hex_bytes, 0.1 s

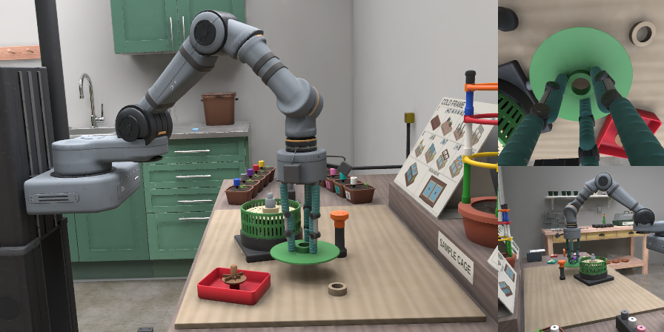R 101 359 1044, 1 100 0, 60 0 -80, 38. Base. Camera 439, -1 18 98, 100 4 0

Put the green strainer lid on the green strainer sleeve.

80B7DF718800800800BD1800800800
